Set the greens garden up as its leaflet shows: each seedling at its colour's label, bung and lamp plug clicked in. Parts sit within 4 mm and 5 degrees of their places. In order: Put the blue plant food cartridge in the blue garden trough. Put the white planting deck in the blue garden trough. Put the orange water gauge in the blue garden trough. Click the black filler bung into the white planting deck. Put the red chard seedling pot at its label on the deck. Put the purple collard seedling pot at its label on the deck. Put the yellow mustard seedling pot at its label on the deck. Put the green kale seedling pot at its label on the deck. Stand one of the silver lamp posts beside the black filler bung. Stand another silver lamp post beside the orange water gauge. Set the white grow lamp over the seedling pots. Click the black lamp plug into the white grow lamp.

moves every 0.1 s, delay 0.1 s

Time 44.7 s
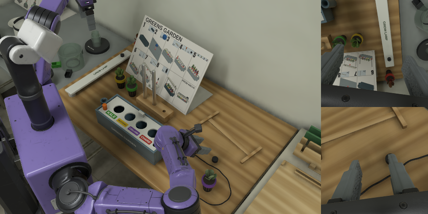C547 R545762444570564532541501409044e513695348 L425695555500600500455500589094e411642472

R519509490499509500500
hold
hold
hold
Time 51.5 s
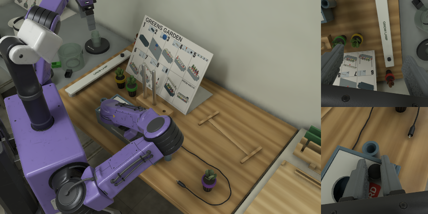C547 R497757446575564485479501402023e502683397 L425695555500600500455500589094e411642472

L500466500e496499503
L500457499e501500505
L500450500e505502508
L500446500e503501512
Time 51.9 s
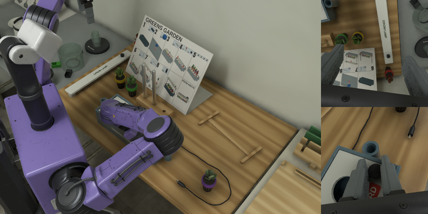C547 R497757446575564485479501402023e502683397 L425685555500600500454500589094e410641473

L500448500e496499516
L500452500e490498518
L499463500
L500473500
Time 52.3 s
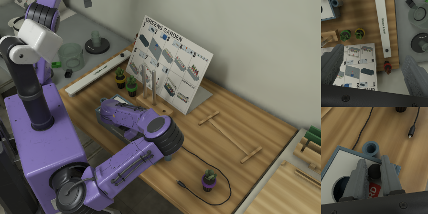C547 R497757446575564485479501402023e502683397 L425667555500600500455500589094e409641478

L500485500
hold
hold
hold
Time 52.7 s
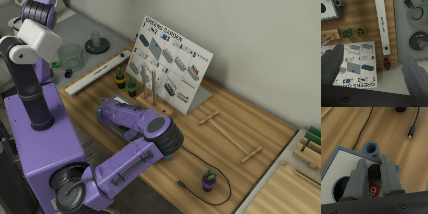C547 R497757446575564485479501402023e502683397 L425660555500600500454500589094e406641481

hold
L503499500500501499500
L512497500501503496500
L525493499503507492500
L540489498504512487500
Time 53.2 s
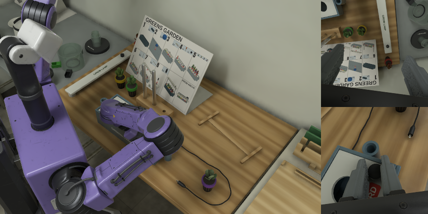C547 R497757446575564485479501402023e502683397 L427659555503600501456501590094e406641482

L555482495506516482500
L569474489507521477500
L582464480508525472500
L591455470508528467500
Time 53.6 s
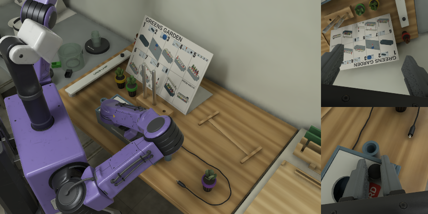C547 R497757446575564485479501402023e502683397 L447653553525597505476501597094e406641482

L592457462504528465500
L585476462495525468500
L575505468483519476500
L568530473474514482500e504506522
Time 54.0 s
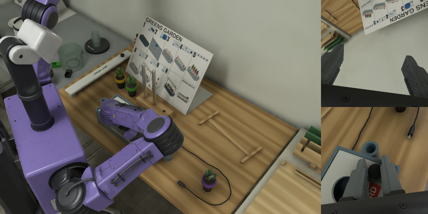C547 R497757446575564485479501402023e502683397 L477641540559581493508503600094e406641484

L565544471468511487500e502507526
L563547463465510489500e501508527
L559544452464509490500e502509528
L555540443461508491500e501511530
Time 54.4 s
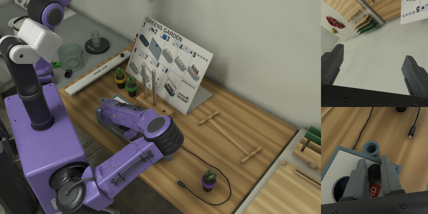C547 R497757446575564485479501402023e502683396 L500655530567561457525536590094e408644493

L549536442452504493500e497515538
L540532450440499497500e492521550
L530526462429494503500e486529558
L519518470424493509500e481536561
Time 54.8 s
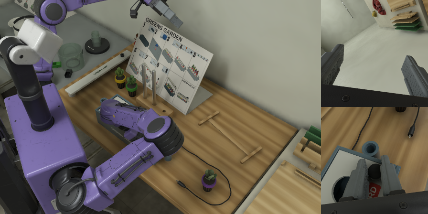C547 R497757446575564485479501402023e502683397 L516667511568521430531579553094e407649505

L509511473424494514500e476542560
L499505473427497518500e472547556
L490499474432500522500e467550550
L489495488443498524500e465545539
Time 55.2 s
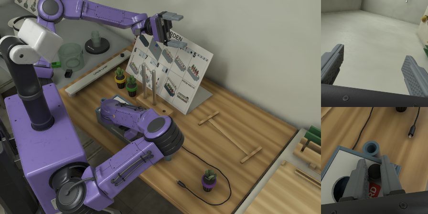C547 R497757446575564485479501402023e502683396 L520671502574470439515595472094e400662525

L497495512460492525500e467532525
L505498534476486526500e471518513
L507502545485483527500e475511507
L504505548487483527500e477507504
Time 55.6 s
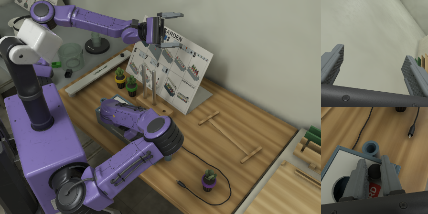C547 R497757446575564485479501402023e502683396 L519669507588471463495573431094e389674535

L497508546487483527500e478507503
L491511543487484526500e479507503
L485513538486486526500e480508502
L481513534486487525500e482508502
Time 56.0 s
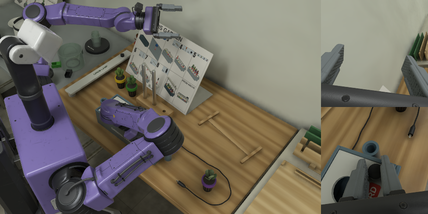C547 R497757446575564485479501402023e502683397 L518672522599497484489558420094e381677537

L477514529486489524500e483508501
L473515523486490523500e484508501
L471515518486492522500e485508501
L470514513486493520500e487508501
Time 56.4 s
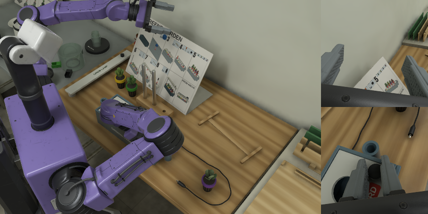C547 R497757446575564485479501402023e502683396 L510677532597523495486540409094e375680538

L469514509487494519500e488508501
L469512505487495518500e490508501
L470511503488496516500e491508501
L472509501489497515500e492506500
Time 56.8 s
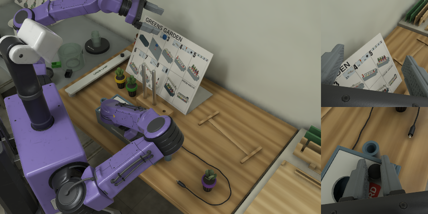C547 R497757446575564485479501402023e502683397 L499681535590543496486521403094e370683538

L474508499490498513500e493506500
L476506498491499512500e495505500
L479506497492499510500
L483504497494499508500
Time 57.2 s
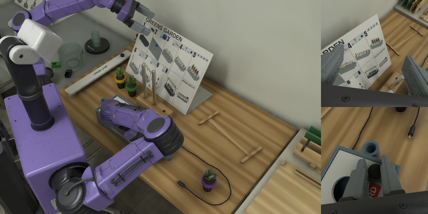C547 R497757446575564485479501402023e502683396 L490684535583556492486507401094e368686538

L487503497495499506500
L490502498497500505500
L494501499498500503500
hold
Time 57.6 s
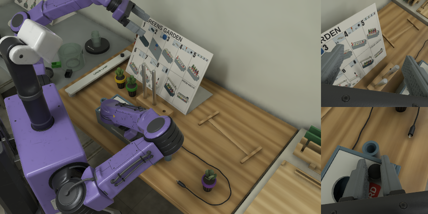C547 R497757446575564485479501402023e502683396 L486685534578561490486501401094e366687538

hold
L500500499
R500501500
R500502500500500499510
R500502500500500499509
hold
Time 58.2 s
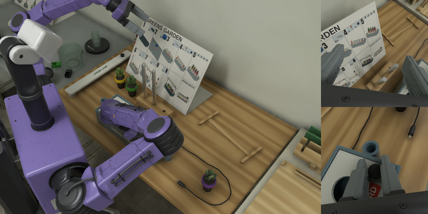C547 R497758446575564485479501402033e502684397 L485685534578562489486500401094e366687538

hold
R499499500 L500500502
R492492501 L498503512500497500500e500508503
R484483503 L496508526500494501496e501516506
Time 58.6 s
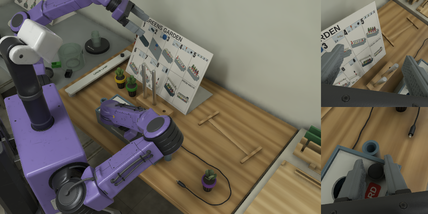C547 R497758446576564485479501402032e502684397 L485685534578562489486500401094e366687538

R481475505500499500500 L493513544499489501500e500522507
R486471506500496500500 L491517558499486501493e501524507
R505471504499491500500 L490518566500484501500e499522505
R526473502500487500500 L489520568500483502491e498516503
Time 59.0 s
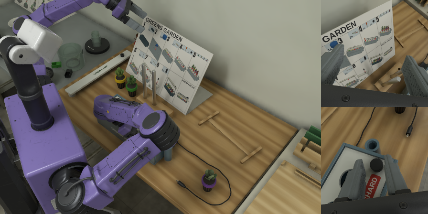C547 R492751448576564486481501402032e499679398 L483689547578562497497499400094e367693540

R543474498500482500500 L489520569500482502500e499511502
R551473494500479500500 L490520569500482502497
R552472489500477499500 L489520570500482502500
R549471485500476499500 L489520570500483502500
